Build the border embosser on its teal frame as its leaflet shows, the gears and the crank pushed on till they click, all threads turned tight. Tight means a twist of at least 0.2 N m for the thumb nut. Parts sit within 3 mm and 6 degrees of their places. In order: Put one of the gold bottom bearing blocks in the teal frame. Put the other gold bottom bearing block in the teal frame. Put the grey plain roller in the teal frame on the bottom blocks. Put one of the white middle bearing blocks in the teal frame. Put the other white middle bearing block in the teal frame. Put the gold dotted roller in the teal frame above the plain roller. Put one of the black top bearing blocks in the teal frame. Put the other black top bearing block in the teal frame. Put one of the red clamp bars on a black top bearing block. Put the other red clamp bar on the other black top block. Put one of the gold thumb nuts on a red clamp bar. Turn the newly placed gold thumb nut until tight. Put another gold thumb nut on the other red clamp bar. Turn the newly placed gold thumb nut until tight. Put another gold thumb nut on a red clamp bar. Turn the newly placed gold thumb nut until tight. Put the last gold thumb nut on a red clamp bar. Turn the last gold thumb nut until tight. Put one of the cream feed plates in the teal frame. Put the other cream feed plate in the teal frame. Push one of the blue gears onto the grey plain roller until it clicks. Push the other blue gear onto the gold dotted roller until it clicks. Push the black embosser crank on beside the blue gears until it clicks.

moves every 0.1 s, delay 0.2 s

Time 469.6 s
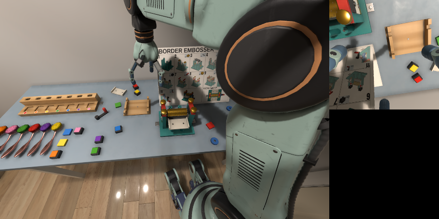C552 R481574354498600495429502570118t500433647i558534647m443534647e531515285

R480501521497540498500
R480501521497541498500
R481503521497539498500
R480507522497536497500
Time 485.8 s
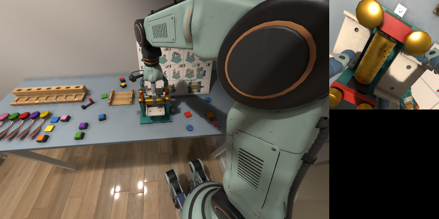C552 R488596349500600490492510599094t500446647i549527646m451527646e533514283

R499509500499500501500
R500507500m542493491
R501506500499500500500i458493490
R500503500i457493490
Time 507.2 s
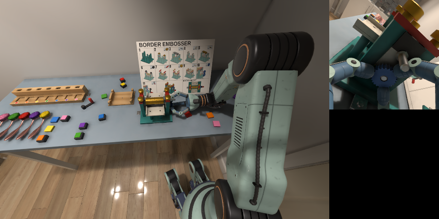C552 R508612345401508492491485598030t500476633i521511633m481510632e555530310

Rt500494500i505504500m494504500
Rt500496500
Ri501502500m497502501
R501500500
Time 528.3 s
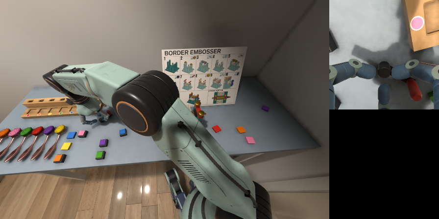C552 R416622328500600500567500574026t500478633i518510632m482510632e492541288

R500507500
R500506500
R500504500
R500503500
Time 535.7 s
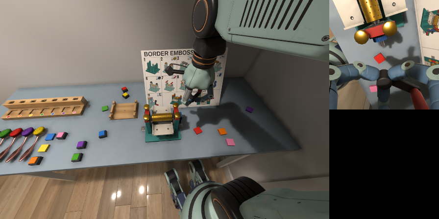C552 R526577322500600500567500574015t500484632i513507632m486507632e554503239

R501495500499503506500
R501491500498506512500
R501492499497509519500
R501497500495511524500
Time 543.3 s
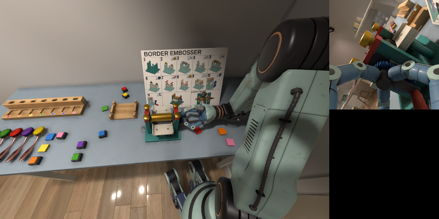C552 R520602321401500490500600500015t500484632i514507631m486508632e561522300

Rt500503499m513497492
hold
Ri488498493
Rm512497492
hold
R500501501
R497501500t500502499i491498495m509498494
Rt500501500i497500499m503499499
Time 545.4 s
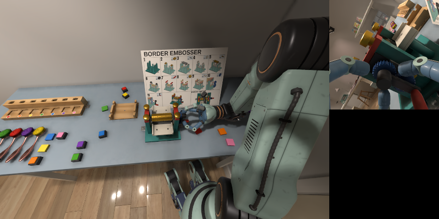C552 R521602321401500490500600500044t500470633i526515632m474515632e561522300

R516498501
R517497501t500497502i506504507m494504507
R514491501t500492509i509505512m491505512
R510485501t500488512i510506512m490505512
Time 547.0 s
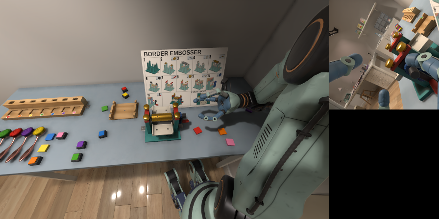C552 R536584322401500490500600500070t500457645i537521645m463521646e562515289

hold
hold
hold
hold
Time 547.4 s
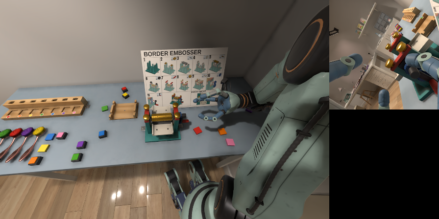C552 R536584322401500490500600500070t500457645i537521645m463521646e562515289

hold
hold
hold
hold
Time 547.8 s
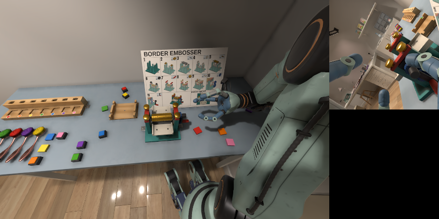C552 R536584322401500490500600500070t500457645i537521645m463521646e562515289

done
